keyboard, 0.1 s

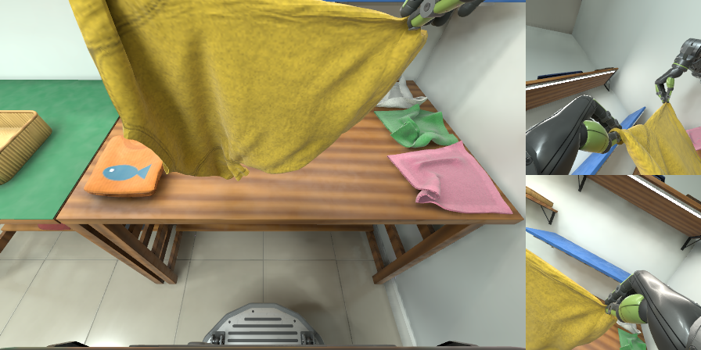R 159 74 269, -21 84 50, 0 -51 86, 0, tips 15 44 125, 22 55 127, 2 48 124, -12 47 122, -28 49 109. L -157 9 273, 69 61 38, -54 79 -29, 0, tips 15 -39 125, 22 -52 126, 6 -48 124, -12 -47 122, -28 -87 110. Base. Head 0 52. Camera 488, 0 78 62, 100 0 0

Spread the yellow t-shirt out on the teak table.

B -20 10 0.0
